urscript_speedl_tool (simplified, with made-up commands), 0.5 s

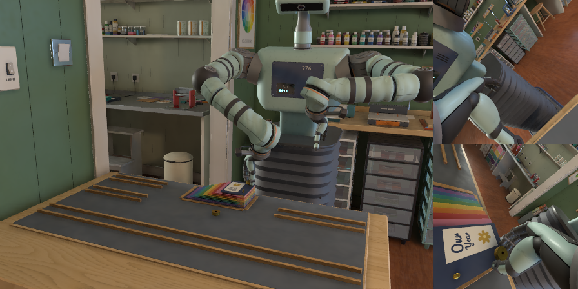R 115 418 1181, 0 100 -1, -15 1 99, 28, tips 12 19 104, 20 59 105, 5 60 105. L 321 287 1153, -3 100 4, -38 2 -92, 81, tips 13 25 94, 18 -104 95, 3 -104 96. Base. Camera 1267, 0 24 97, 100 -2 0

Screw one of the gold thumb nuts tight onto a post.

right: speedl(in_tool([0.000, 0.000, -0.001, 0.01, -0.01, -1.91]), a=5)
right: rq_move(164)
right: set_thumb([0.000, 0.000, 0.000])
right: set_index([0.000, 0.000, 0.000])
right: set_middle([0.000, 0.000, 0.000])
left: speedl(in_tool([0.000, -0.001, 0.000, 0.00, 0.00, 0.00]), a=5)
left: rq_move(0)
left: set_thumb([0.000, 0.000, 0.000])
left: set_index([0.000, 0.000, 0.000])
left: set_middle([0.000, 0.000, 0.000])
set_base([0.000, 0.000, 0.000])
